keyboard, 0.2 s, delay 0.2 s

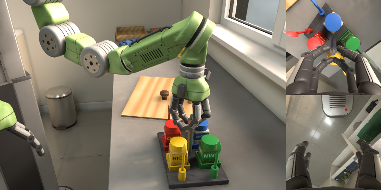R -317 371 410, 0 100 0, 76 0 65, 126, tips 18 -74 147, 18 74 147, -18 74 147, -18 -74 147. L 115 378 554, 0 100 0, 73 0 -68, 12, tips 18 14 146, 18 -14 146, -18 -6 145, -18 5 146. Base. Camera 508, -1 46 89, 100 2 0

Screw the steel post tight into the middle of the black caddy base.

L> a1 r1 e1 thumb 0 8 3 index 0 -11 4 middle 0 -11 5 ring 0 11 5
